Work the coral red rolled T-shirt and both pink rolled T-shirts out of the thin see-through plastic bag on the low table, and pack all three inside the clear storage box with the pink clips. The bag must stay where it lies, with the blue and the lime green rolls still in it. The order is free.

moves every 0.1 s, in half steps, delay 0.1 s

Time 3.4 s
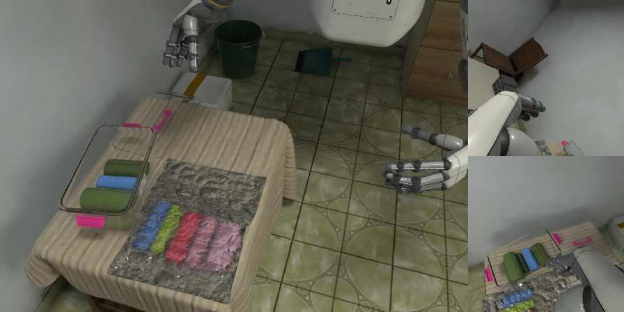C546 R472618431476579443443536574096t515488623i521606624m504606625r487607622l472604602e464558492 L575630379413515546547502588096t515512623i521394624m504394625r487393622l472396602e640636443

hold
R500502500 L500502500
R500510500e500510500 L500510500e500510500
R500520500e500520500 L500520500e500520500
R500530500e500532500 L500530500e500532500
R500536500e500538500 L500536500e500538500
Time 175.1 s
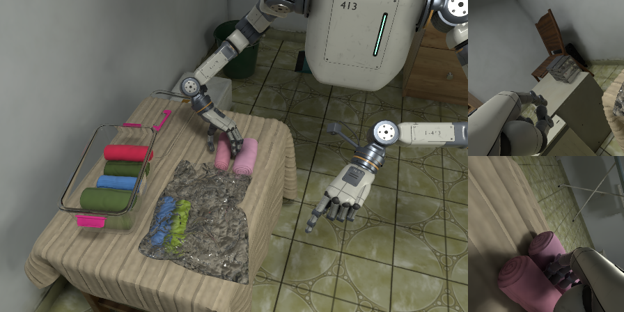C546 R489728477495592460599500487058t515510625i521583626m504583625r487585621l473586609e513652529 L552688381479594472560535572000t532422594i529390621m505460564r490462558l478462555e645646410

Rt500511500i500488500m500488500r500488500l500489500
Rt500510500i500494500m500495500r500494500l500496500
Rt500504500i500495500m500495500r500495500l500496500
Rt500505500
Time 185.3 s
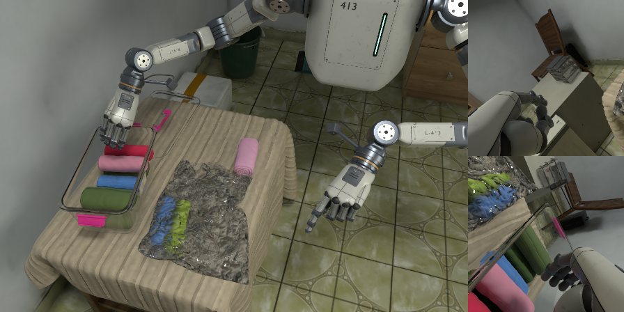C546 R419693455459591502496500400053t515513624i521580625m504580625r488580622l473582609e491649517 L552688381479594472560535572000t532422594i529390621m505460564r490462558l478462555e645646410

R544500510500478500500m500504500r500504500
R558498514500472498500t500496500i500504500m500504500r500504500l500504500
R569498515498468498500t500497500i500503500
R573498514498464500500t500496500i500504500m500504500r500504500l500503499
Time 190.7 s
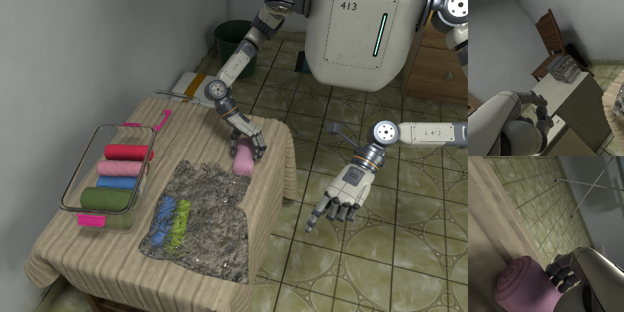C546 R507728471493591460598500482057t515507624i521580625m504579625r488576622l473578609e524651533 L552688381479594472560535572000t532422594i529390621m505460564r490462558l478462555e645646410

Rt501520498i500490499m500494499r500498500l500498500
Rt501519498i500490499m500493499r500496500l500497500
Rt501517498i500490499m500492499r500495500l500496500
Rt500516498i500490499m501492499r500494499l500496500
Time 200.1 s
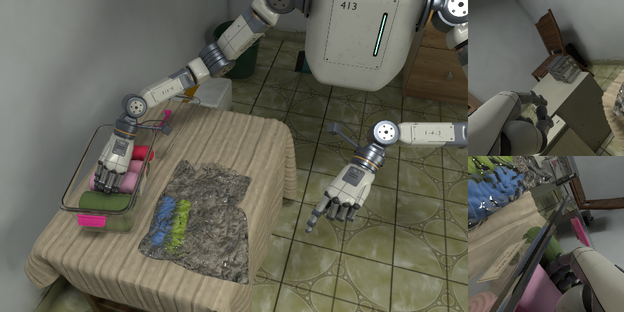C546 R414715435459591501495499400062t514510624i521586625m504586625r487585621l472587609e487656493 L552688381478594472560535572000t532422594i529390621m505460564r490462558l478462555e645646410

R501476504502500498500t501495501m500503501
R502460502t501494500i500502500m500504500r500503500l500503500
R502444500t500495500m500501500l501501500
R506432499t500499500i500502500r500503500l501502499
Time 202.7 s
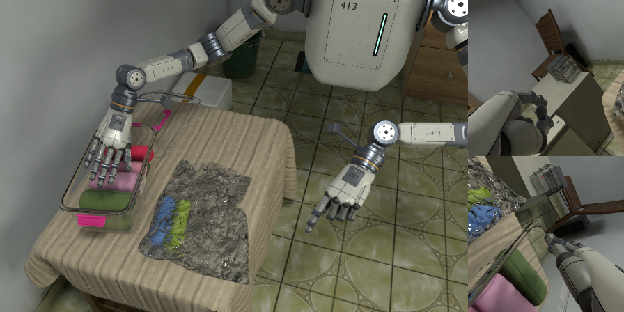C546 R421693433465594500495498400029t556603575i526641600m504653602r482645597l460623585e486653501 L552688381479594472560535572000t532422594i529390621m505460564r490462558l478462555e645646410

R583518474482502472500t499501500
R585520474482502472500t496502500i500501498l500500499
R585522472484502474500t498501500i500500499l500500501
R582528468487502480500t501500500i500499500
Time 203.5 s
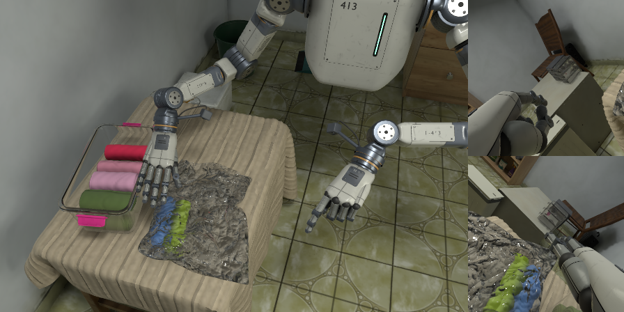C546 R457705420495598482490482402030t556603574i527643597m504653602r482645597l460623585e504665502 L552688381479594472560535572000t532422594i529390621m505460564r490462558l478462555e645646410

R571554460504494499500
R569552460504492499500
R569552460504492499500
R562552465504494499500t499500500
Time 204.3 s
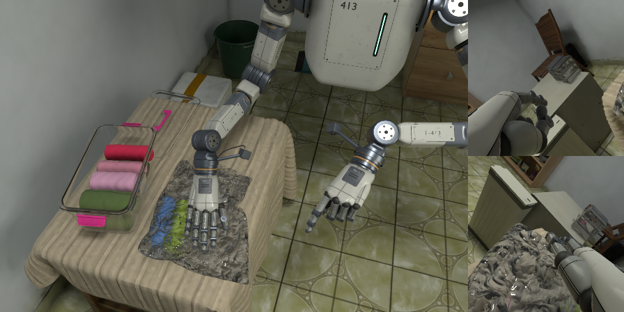C546 R483728406497599487498487401030t555604574i527643597m504653602r482645597l460623586e516670492 L552688381479594472560535572000t532422594i529390621m505460564r490462558l478462555e645646410

R506544497502500500500
R504536497
R502526498502500500500
R502514500
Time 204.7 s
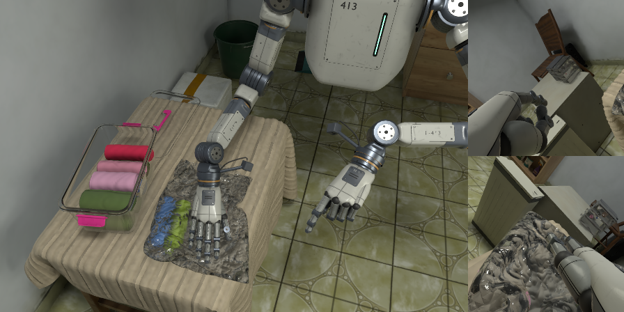C546 R484737405497599489498489401030t555604574i527643597m504653602r482645597l460623585e515670489 L552688381479594472560535572000t532422594i529390621m505460564r490462558l478462555e645646410

hold
hold
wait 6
R500502500
R500504500
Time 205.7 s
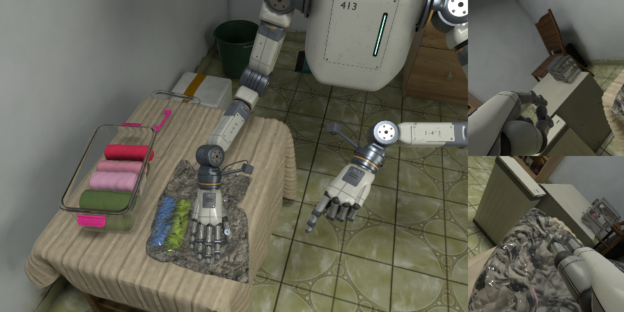C546 R484739405497599490498490401030t555604574i527643597m504653602r482645597l460623585e515670488 L552688381479594472560535572000t532422594i529390621m505460564r490462558l478462555e645646410

R500506498
R500506498
R500504500
R500504502
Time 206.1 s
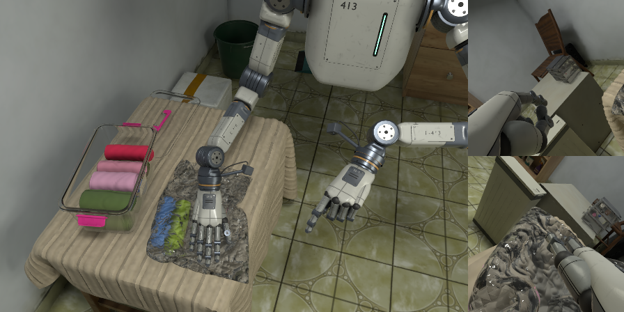C546 R484740405497599490498490401030t555604574i527643597m504653602r482645597l460623585e515670487 L552688381479594472560535572000t532422594i529390621m505460564r490462558l478462555e645646410

R500506502
R500506500
R497504496
R493504493
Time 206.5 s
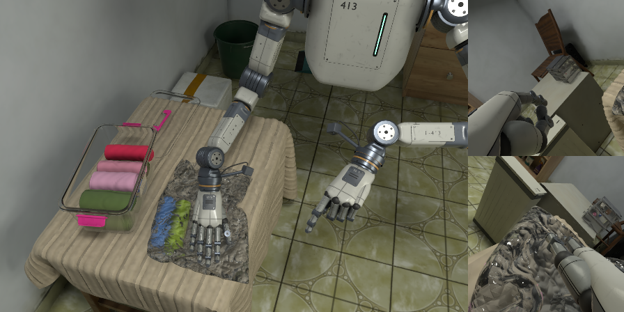C546 R484741405497599490498490401030t555604574i527643597m504654601r482645597l460623585e515670487 L552688381479594472560535572000t532422594i529390621m505460564r490462558l478462555e645646410

R488504489
R484504486m500499501
R482502484
R481502482m499498502
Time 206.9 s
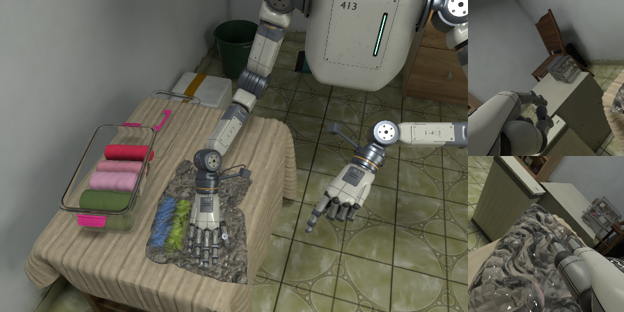C546 R482742403497599490498489401030t555604574i527643597m505654601r482645597l460623586e513670484 L552688381479594472560535572000t532422594i529390621m505460564r490462558l478462555e645646410

R481504482
R481504482m498498502l500500499
R481504482m498498503
R482504484l500500499
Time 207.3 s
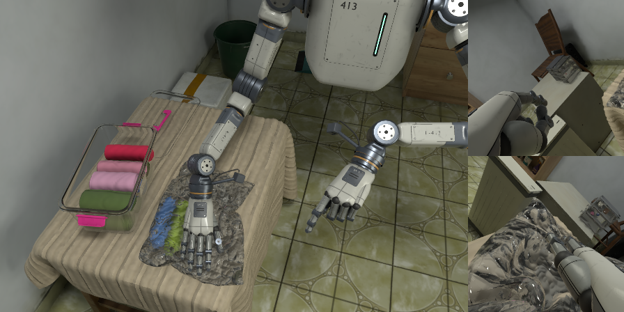C546 R478742399497599489498489401030t555604574i527643596m506654601r482645597l460623586e510669479 L552688381479594472560535572000t532422594i529390621m505460564r490462558l478462555e645646410

R482504484m498498503l500499501
R481504482m497497503l499502497
R481504482m497497503l499503495
R484504486m497497503l499504494
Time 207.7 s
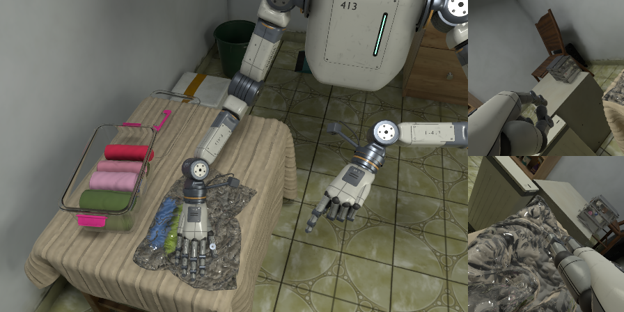C546 R474742395497599489499489401030t555604574i527643596m505654601r482645597l461620589e506667473 L552688381478594472560535572000t532422594i529390621m505460564r490462558l478462555e645646410

R486506490m497497504l499504494
R491504493l500501497
R494504497m497497504l500501497
Rl500501496
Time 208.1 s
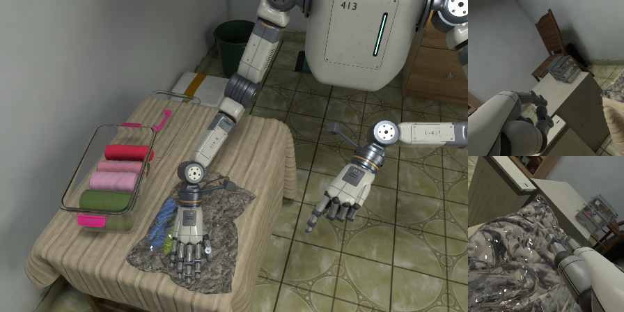C546 R472742393497599488499488401030t555604574i527643596m505654601r482645597l460622587e505666470 L552688381478594472560535572000t532422594i529390621m505460564r490462558l478462555e645646410

Rm496496504l499502495
Rl499503495
Rm496496504l500500501
hold
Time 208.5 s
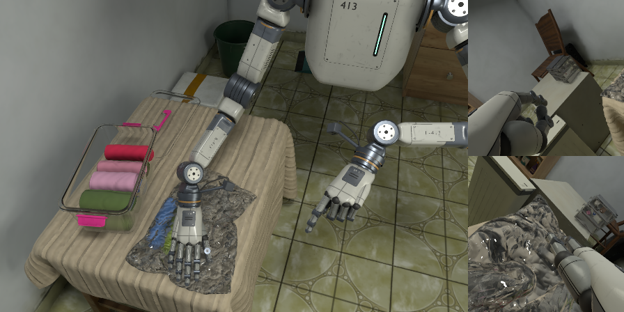C546 R472742392497599488499488401030t555604574i527643596m505654601r482645597l460623583e505666470 L552688381478594472560535572000t532422594i529390621m505460564r490462558l478462555e645646410

Rl500499502
Rm497496505
hold
hold
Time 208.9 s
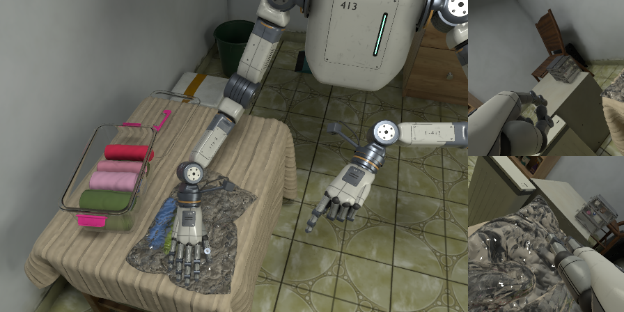C546 R472742392497599488499488401030t555604574i527643596m504654601r482645597l460623585e505666470 L552688381478594472560535572000t532422594i529390621m505460564r490462558l478462555e645646410

hold
hold
Rm497495504
hold
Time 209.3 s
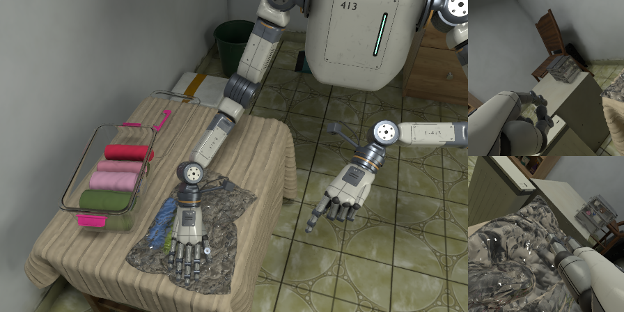C546 R472742392497599488499488401030t555604574i527643596m504654602r482645597l460623585e505666470 L552688381478594472560535572000t532422594i529390621m505460564r490462558l478462555e645646410

hold
hold
hold
Rm497496505
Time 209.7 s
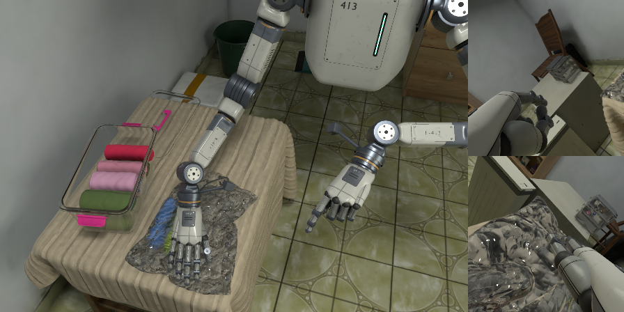C546 R472742392497599488499488401030t555604574i527643596m504653601r482645597l460623585e505666470 L552688381478594472560535572000t532422594i529390621m505460564r490462558l478462555e645646410

hold
hold
hold
hold
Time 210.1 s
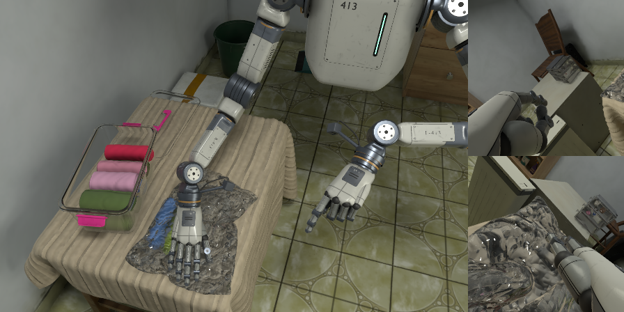C546 R472742392497599488499488401030t555604574i527643596m504653602r482645597l460623585e505666470 L552688381478594472560535572000t532422594i529390621m505460564r490462558l478462555e645646410

Rm498496505
hold
hold
Rm498496504
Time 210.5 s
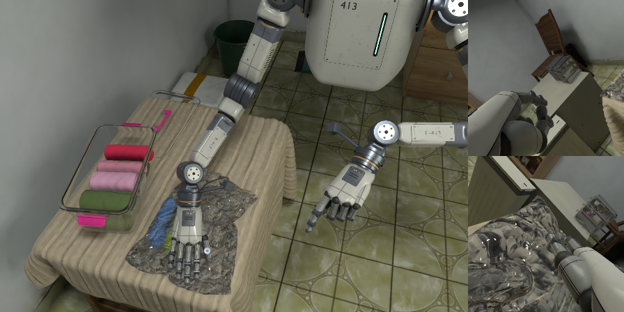C546 R472742392497599488499488401030t555604574i527643596m504653602r482645597l460623585e505666470 L552688381478594472560535572000t532422594i529390621m505460564r490462558l478462555e645646410

hold
hold
hold
hold
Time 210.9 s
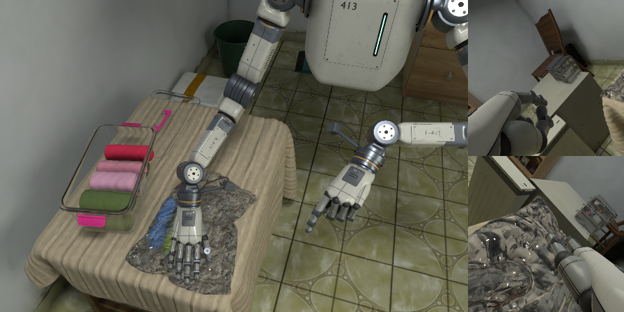C546 R472742392497599488499488401030t555604574i527643596m504653602r482645597l460623585e505666470 L552688381478594472560535572000t532422594i529390621m505460564r490462558l478462555e645646410

hold
hold
hold
hold
hold
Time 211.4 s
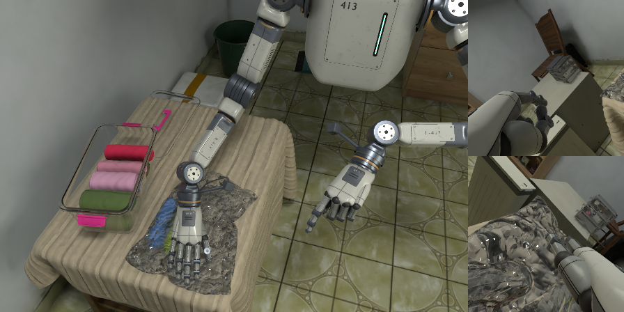C546 R472742392497599488499488401030t555604574i527643596m504653602r482645597l460623585e505666470 L552688381478594472560535572000t532422594i529390621m505460564r490462558l478462555e645646410

hold
hold
L495506511500504500500
L489514524502512498500
L483526541503522495500
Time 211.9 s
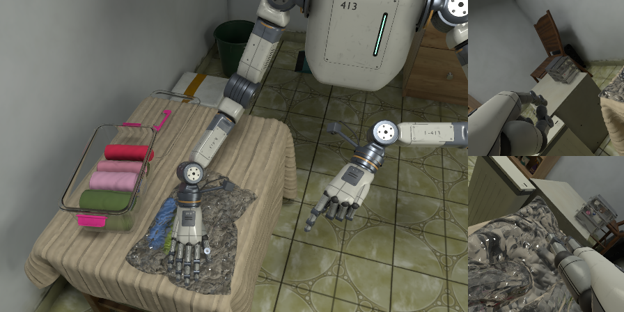C546 R472742392497599488499488401030t555604574i527643596m504653602r482645597l460623585e505666470 L551689383478594473562535571000t532422594i529390621m505460564r490462558l478462555e645646411

L477534554503528495500
L473540566505532493500
L471542571505534493500
L471542569505534493500
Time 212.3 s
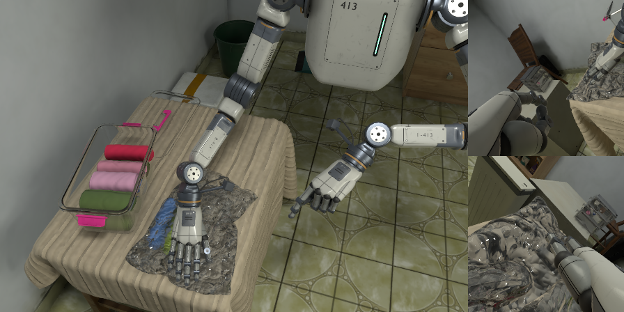C546 R472742392497599488499488401030t555604574i527643596m504653602r482645597l460623585e505666470 L546697396477595480577530557000t532422594i529390621m505460564r490462558l478462555e644648411

L471542571507536493500e474504489
L471540569507536493500e470502486
L469542567505534493500e464506491
L464544560505528495500e455512496
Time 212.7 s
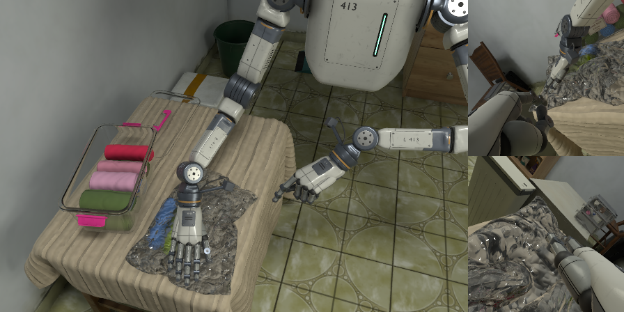C546 R472742392497599488499488401030t555604574i527643596m504653602r482645597l460623585e505666470 L540706411478597490590524536000t532422594i529390621m505460564r490462558l478462555e638650410

L460546550503522495500
L455548539501516496500
L452550533501510496500
L453552525501506496500
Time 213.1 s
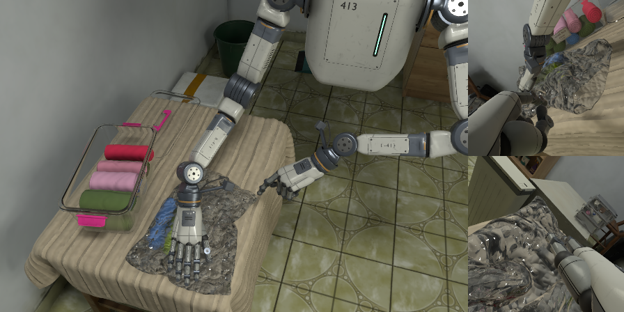C546 R472742392497599488499488401030t555604574i527643596m504654602r482645597l460623585e505666470 L530716421481598495596520522000t532422594i529390621m505460564r490462558l478462555e628653410

Rm498495504 L459550522502506498500
L472548516
L483546508500502500500
L492542503
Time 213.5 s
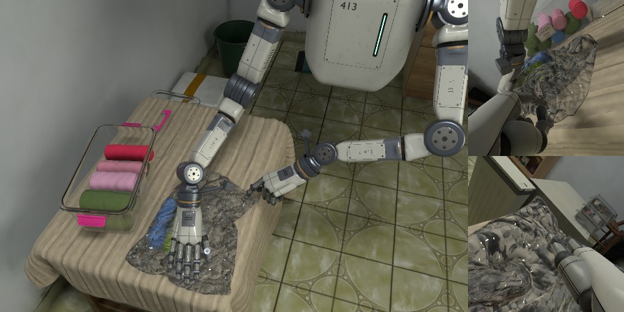C546 R472742392497599488499488401030t555604574i527643596m504653601r482645597l460623585e505666470 L523727425482598497597518519000t532422594i529390621m505460564r490462558l478462555e617658415

Rm499495505 L496538501
Rm499495506 L500530500
L500518500
L500508500
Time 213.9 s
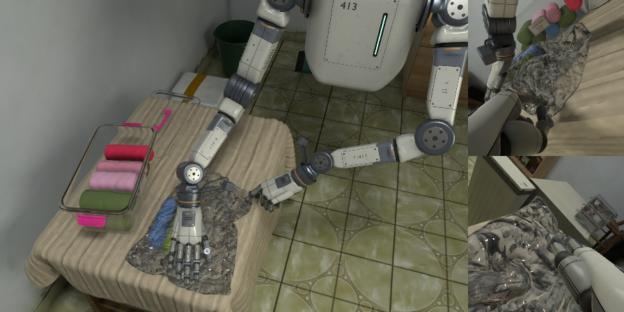C546 R472742392497599489499488401030t555604574i527643596m504653602r482645597l460623585e505666470 L522734426482598497597518518000t532422594i529390621m505460564r490462558l478462555e614661419

Rm498496505
hold
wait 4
L500502498
L500504498
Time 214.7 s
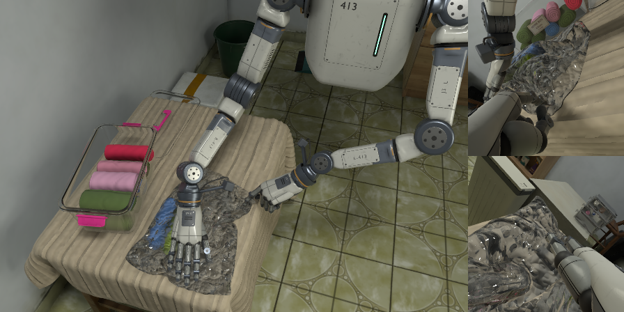C546 R472742392497599488498488401030t555604574i527643596m504653602r482645597l460623585e505666470 L522735426482598497597518518000t532422594i529390621m505460564r490462558l478462555e614662420

L500504500
L500504502
L500506500
hold
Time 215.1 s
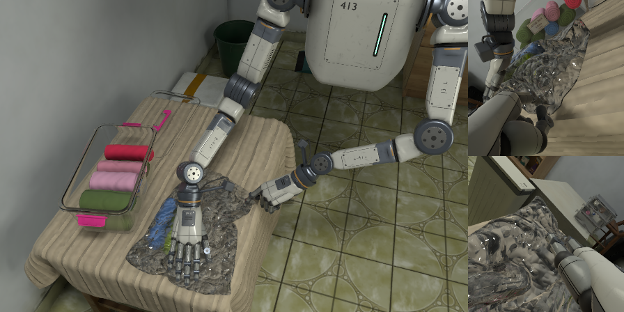C546 R472742392497599488498488401030t555604574i527643596m504653602r482645597l460623585e505666470 L522736425482598496597518518000t532422594i529390621m505460564r490462558l478462555e614662420

L500504500
L500504500
Rm498496504 L499504504
L499506510
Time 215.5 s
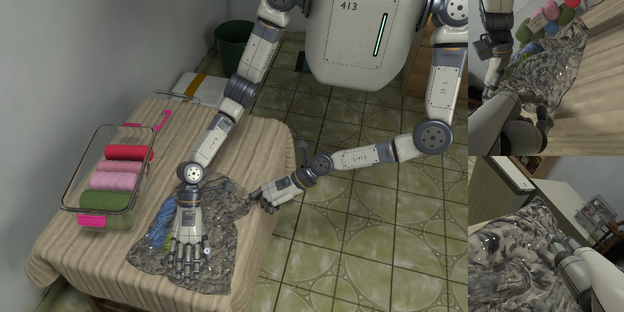C546 R472742392497599488498488401030t555604574i527643596m504653602r482645597l460623585e505666470 L522736425482598497597518518000t532422594i529390621m505460564r490462558l478462555e614662421

L500504518
L501504524
L502504530i502502501
L500502530i502503501
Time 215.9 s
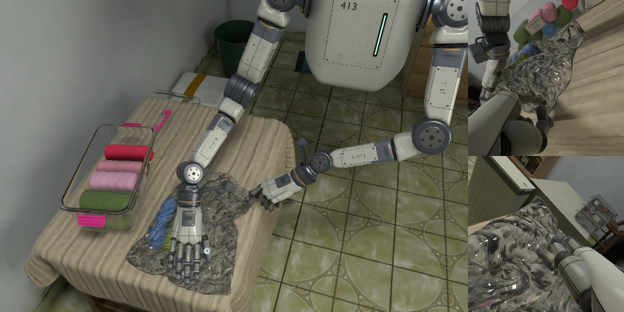C546 R472742392497599488498488401030t555604574i527643596m504653602r482645597l460623585e505666470 L522737429482598496596519519000t532422594i528388621m505460564r490462558l478462555e614664423

L500504532
Rm499497504 L500504532i502505502
L502504532
L502504532
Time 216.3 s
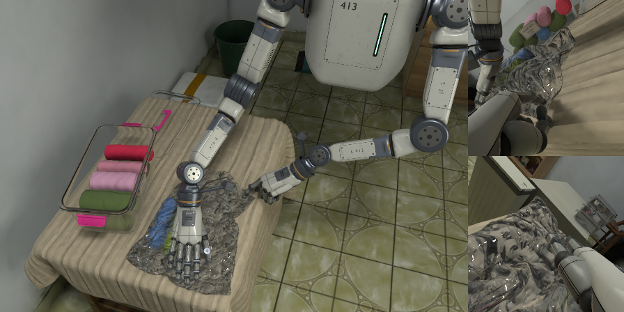C546 R472742392497599488498488401030t555604574i527643596m504653602r482645597l460623585e505666470 L522737435481598496596519519000t532422594i528388621m505460564r490462558l478462555e615666427

L503504534i502505502
L502504532
Rm498496504 L502504530i501505501
L500504532
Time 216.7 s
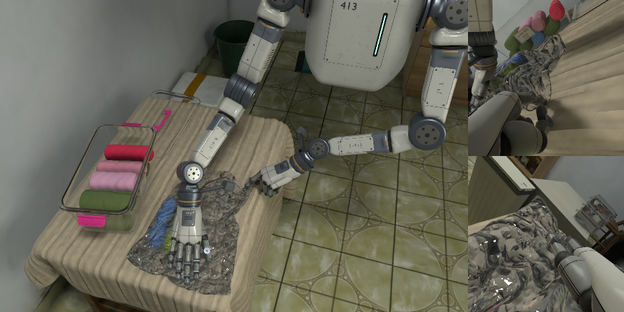C546 R472742392497599488498488401030t555604574i527643596m505654602r482645597l460623585e505666470 L522737441481598496596519519000t532422594i529389621m505460564r490462558l478462555e615668431

L502504530i501505501
L502504530
L501504524
L500504518
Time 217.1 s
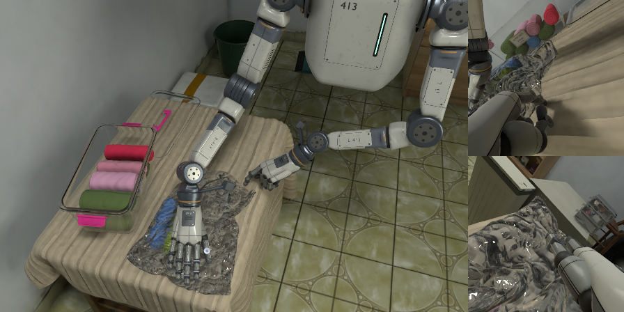C546 R472742392497599488498488401030t555604574i527643596m504653602r482645597l460623585e505666470 L522737447481598496596519519000t532422594i528391621m505460564r490462558l478462555e616669435

L501504508i502503502
hold
hold
Li502503501
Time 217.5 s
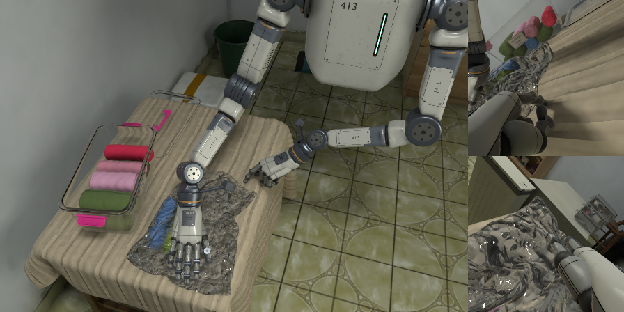C546 R472742392497599488498488401030t555604574i527643596m504653602r482645597l460623585e505666470 L522737449481598496596519519000t532422594i528391622m505460564r490462558l478462555e616669437

R500506500504500499500 L502506502501502496500
hold
hold
Li503503500
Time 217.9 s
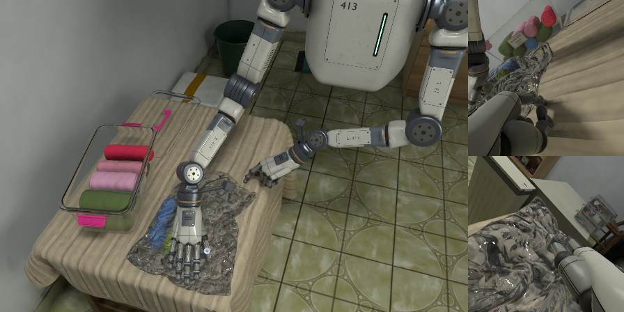C546 R472742392497599488499488401030t555604574i527643596m504653602r482645597l460623585e505666470 L522737449482598497596519519000t532422594i529390621m505460564r490462558l478462555e615669436

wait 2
L501504504
L500498500500500500500
Rm499497504 L500492502500502498500i502503502
L500484502
Rm499497503 L498470500i500501501
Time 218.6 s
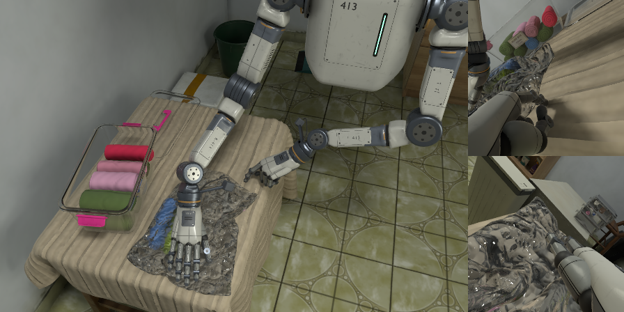C546 R472742392497599488499488401030t555604574i527643596m504653602r482645597l460623585e505666470 L522736449482598497596519519000t532422594i531392621m505460564r490462558l478462555e616669436

L499462494500502498500i498499500
R502506502 L500464486500506498500i498498499
L500474472500510498500
L498482458501516496500
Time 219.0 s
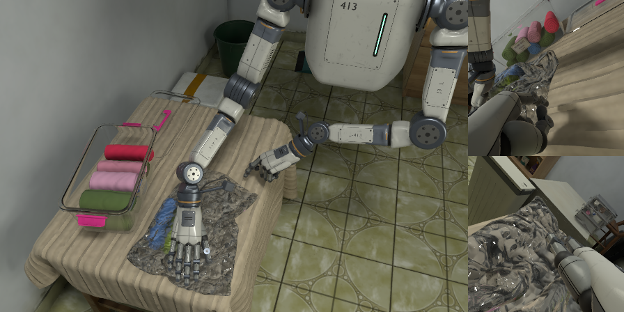C546 R472742392497599488499488401030t555604574i527643596m504654602r482645597l460623585e505666470 L522729448483598497597517517000t532422594i529392622m505460564r490462558l478462555e617668431

L499488450501520494500
L501492445501522494500
Rm499496505 L499496452501518496500
L499496466502512498500
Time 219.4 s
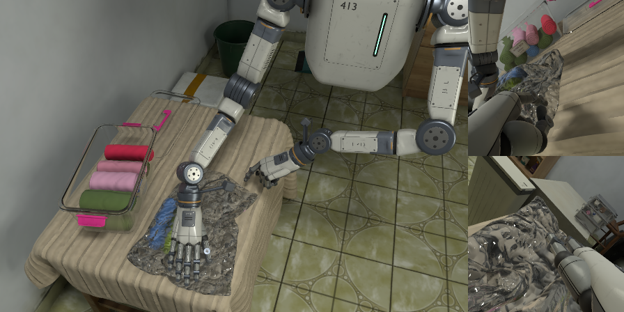C546 R472742392497599488499488401030t555604574i527643596m504654601r482645597l460623585e505666470 L523726438486599500599514503000t532422594i529391622m505460564r490462558l478462555e614660418

L500498482
L501500492500502500500
hold
hold
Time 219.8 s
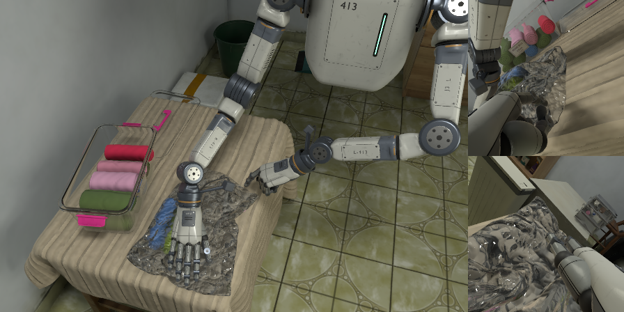C546 R472742392497599488499488401030t555604574i527643596m504654602r482645597l460623585e505666470 L523726433487599501599513498000t532422594i529391622m505460564r490462558l478462555e613656412

hold
hold
hold
Rm500495504
Lt501500500i500498499
